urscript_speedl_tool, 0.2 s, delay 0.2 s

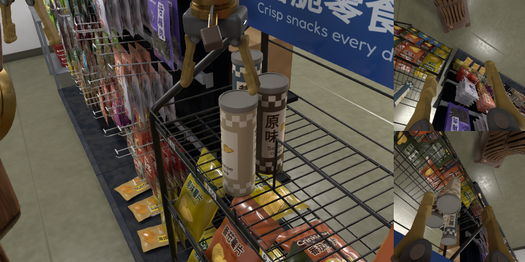R 19 272 560, 2 100 9, -94 -1 35, 100. L -367 248 775, 0 100 0, -95 0 31, 100. Camera 533, -4 55 84, 100 7 0

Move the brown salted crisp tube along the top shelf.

speedl(in_tool([-0.151, -0.074, 0.050, 0.01, -0.20, 0.14]), a=5) # right
rq_move(0) # right
speedl(in_tool([0.000, 0.000, 0.000, 0.00, 0.00, 0.00]), a=5) # left
rq_move(0) # left
